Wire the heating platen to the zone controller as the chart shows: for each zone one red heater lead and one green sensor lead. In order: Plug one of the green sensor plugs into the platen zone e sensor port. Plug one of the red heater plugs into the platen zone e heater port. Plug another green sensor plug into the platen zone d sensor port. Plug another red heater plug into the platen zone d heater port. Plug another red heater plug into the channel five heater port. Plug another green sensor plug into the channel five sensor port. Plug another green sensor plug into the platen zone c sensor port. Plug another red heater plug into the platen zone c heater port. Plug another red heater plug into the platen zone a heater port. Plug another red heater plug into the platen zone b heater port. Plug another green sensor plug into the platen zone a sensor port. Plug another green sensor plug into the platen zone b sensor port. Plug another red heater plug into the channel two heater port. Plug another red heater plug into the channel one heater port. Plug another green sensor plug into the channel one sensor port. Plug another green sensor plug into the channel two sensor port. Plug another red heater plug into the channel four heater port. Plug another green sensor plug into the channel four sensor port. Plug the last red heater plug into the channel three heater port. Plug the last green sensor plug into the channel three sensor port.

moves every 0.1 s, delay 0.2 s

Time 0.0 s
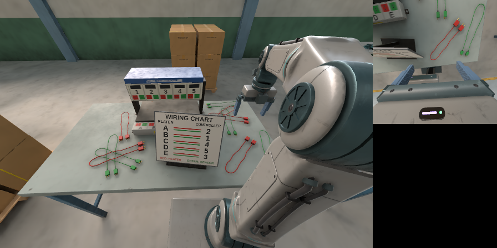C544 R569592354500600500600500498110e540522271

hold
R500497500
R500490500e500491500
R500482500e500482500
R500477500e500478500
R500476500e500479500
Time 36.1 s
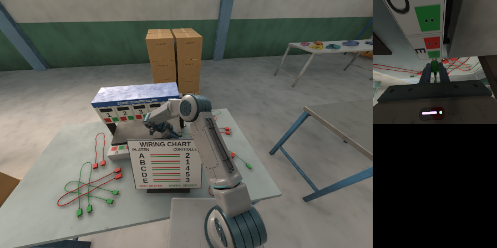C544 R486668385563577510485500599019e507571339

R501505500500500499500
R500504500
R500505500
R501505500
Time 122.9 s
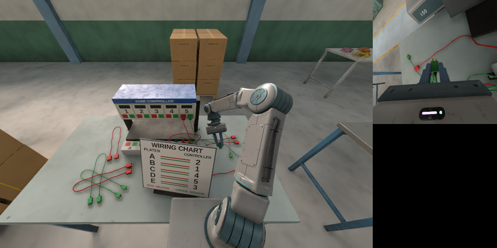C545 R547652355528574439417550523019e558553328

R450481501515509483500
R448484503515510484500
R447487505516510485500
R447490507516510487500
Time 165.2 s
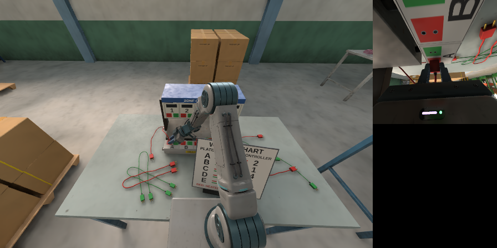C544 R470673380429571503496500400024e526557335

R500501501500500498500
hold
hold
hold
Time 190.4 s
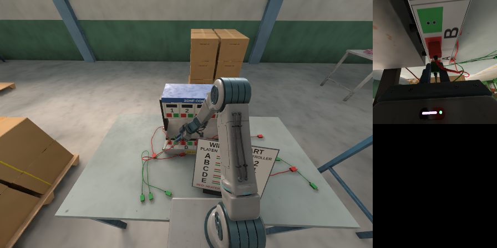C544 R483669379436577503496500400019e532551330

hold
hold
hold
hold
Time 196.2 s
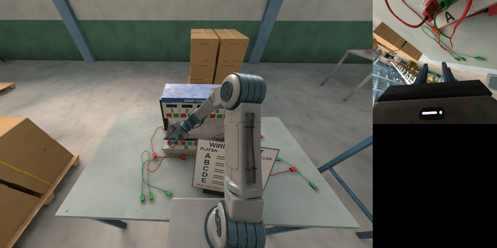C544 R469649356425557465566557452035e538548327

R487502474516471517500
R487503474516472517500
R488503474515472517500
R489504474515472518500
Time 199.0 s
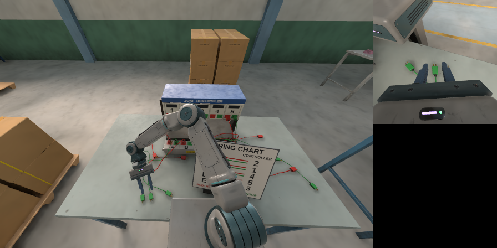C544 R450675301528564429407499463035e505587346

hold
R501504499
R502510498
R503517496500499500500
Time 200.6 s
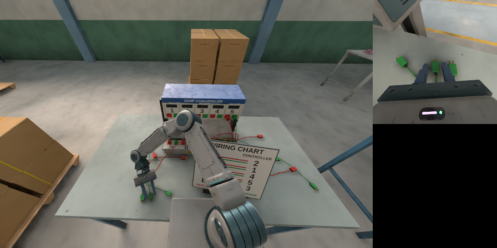C544 R452690299529564429408499461035e502597347

hold
hold
hold
hold
R500497499
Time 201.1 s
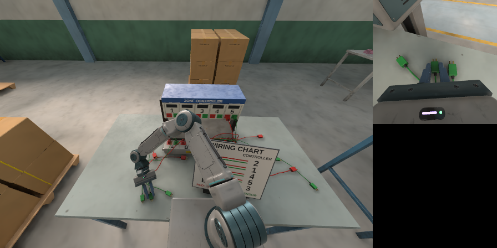C544 R452690299530564430408499460019e502597347

R500492499
R500485500
R500480500
R500479500
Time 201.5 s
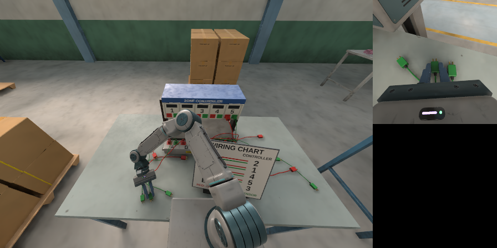C544 R452688298530564430408499460019e503594347

R500480500
R500488500
hold
hold
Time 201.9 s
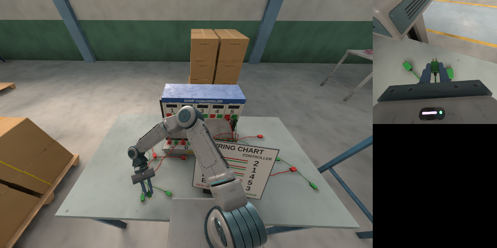C544 R452679299530565430408499460019e504589346

hold
R497499507505502503500
R493498515512504507500
R489495526519507512500
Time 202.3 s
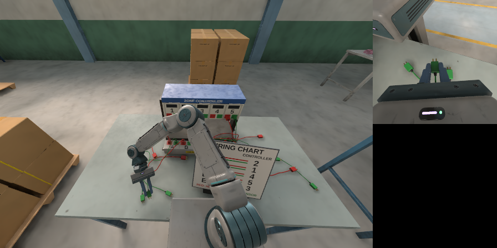C545 R451679300528567431408499461019e505588346

R485493537525509516500
R482489544528509518500
R483486547528508520500
R485484551528507521500e517452472
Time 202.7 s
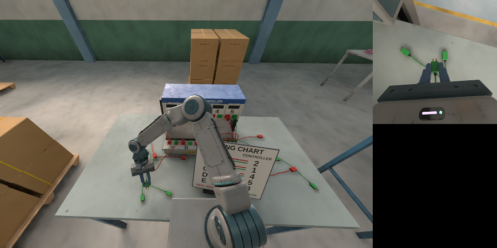C545 R445676314504590457405491471019e512570340

R489482555528507522500
R494479556526504522500
R499477555523500521500
R505475553522497520500
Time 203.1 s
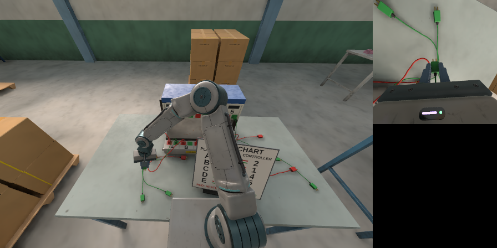C544 R440668338472596497408472471019e519552328

R510474550521494519500
R515474547521490516500
R521476546522487513500
R527477543522486510500
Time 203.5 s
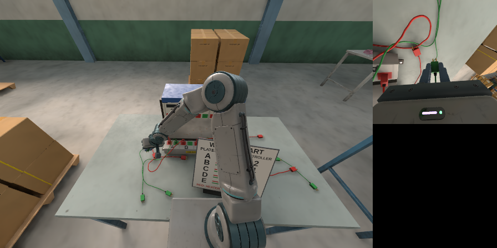C544 R444657360446581521422460452019e527543321

R532478539523485508500e525497498
R537481533523484504500
R542485528522484501500
R546489521520483497500
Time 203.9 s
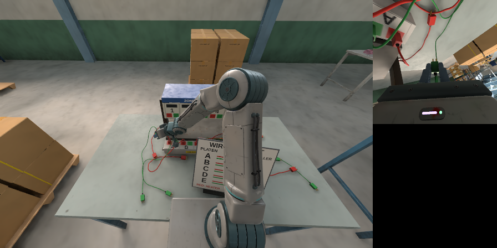C545 R458648376431565532440474424019e537541319

R550493515518482495500
R552498508515482493500
R553504502510482491500
R552511496505482490500
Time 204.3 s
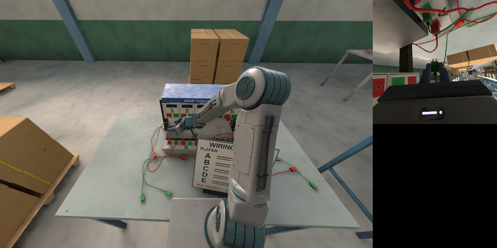C545 R479645383427561530463501407019e547540317

R551517492499483489500
R547523490494484489500
R539528490492486489500
R523532494494492492500
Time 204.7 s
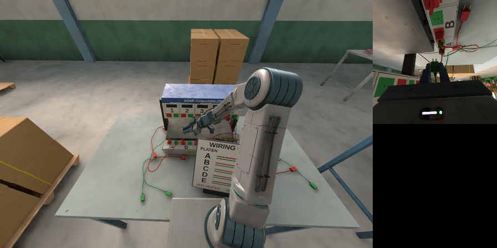C544 R501651380431572512489505401019e551541318

R509533498
R501528500
R500521500500500500500
R500513500
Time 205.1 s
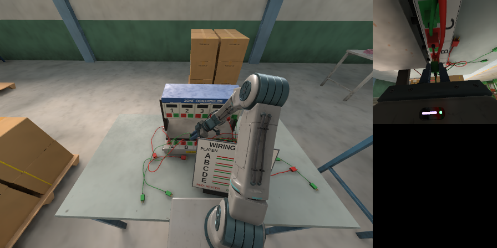C545 R508665378436577503496500400019e553548325

R500508500
R499504500
hold
hold
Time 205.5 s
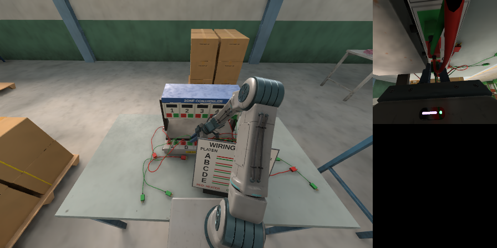C544 R508669378436577503496500400019e553551328

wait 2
R499500500
R498501499500500499500
R497503498
R498505499500500499500
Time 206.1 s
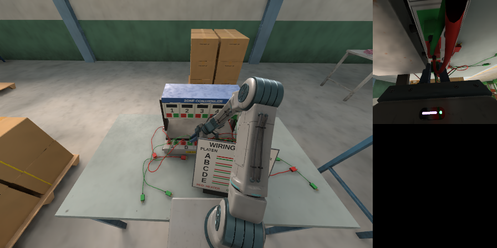C545 R507669378436577503496500400019e553551328

R500505500
R501505500
R500505500
R500505500
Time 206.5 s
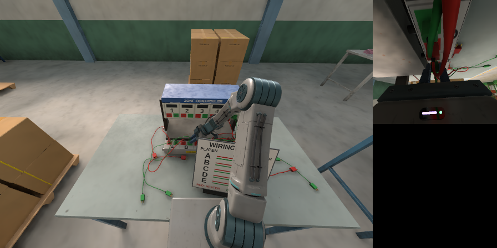C544 R507671377437577503496500400019e553552329

R500506500
R500508500
R500508500
R499508500
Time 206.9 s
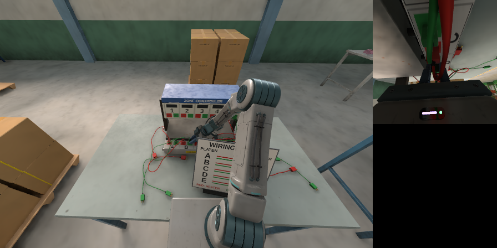C544 R507673378436577503497501400019e554553330

R499510500
R499511500
R499509500
R499511500
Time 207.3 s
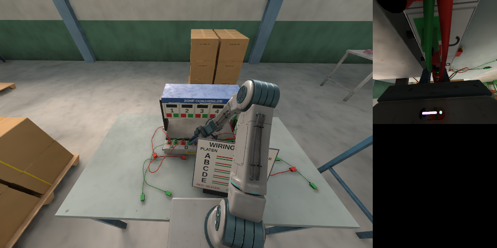C544 R507674378436577503496501400019e554555331

R499513500
R499501501500500499500
hold
R499500500
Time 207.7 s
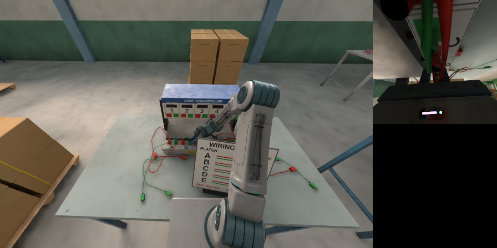C544 R507674378435576503496500400019e555555331

hold
hold
hold
R499503500500500499500
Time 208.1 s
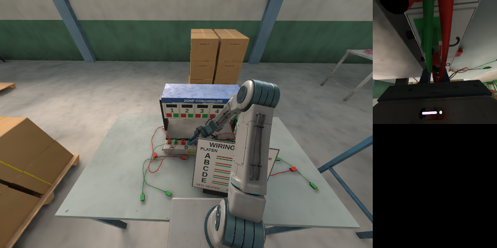C544 R507674377436577503497501400019e554554331

R499505500
R499502500
R499499500
R499498500
hold
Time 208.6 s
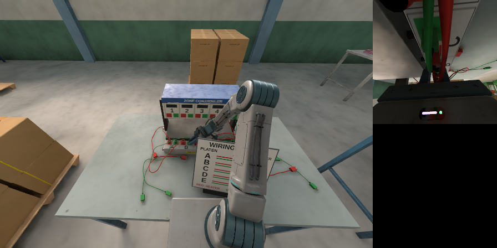C545 R507674377437577503497501400019e553554331

hold
R500500500500500500500
hold
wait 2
R500500500500500500510
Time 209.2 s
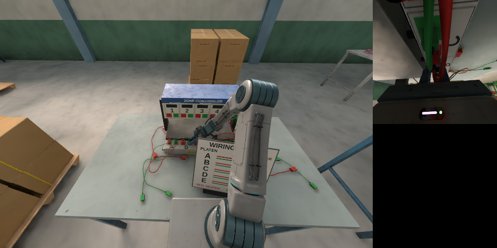C545 R507674377437578502497500400019e553554331

hold
hold
hold
R501498500
R503492499500500501500
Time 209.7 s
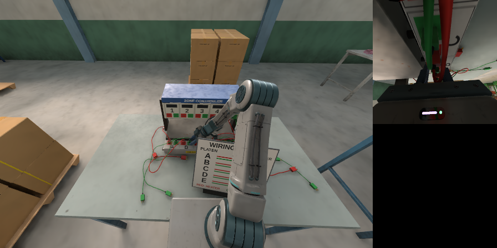C544 R507674377437578502497500400029e553554331

R506485499
R511475500
R511469501500501499500
R504467505500503496500
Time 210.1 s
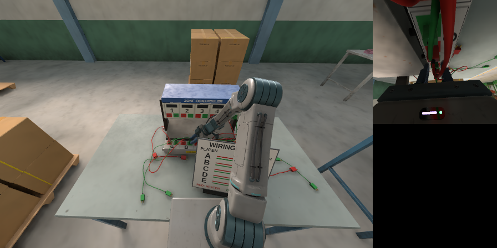C545 R510666377437578503496501400029e553550327

R489470512501505492500
R468477522503509487500
R452484525504512484504
R447490523505513485500
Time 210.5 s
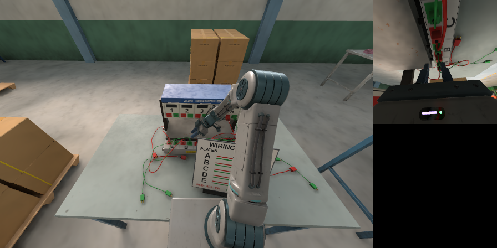C544 R505655383447584509488503401029e542541319

R448495518504514488503
R449499512501514491500
R448502506498515493504
R446502499494516493500
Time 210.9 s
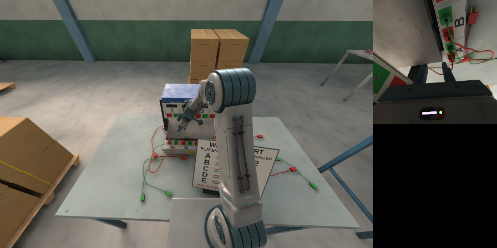C544 R483652391467592521470510405036e519540315

R446503492489517493500e438519489
R448503484483519492500e433528487
R451505478479521491500e434537489
R456510472476521488500e446544499
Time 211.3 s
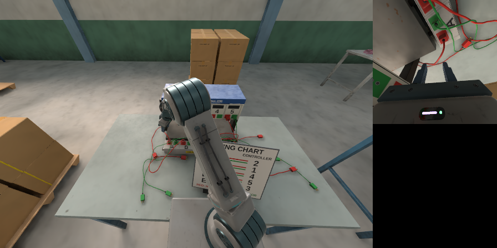C544 R460653388482598511447500415040e493549311

R465517468474519484500
R478527468473517480500e465559518
R487534470475515478500e470567521
R495536472478512478500e479567521
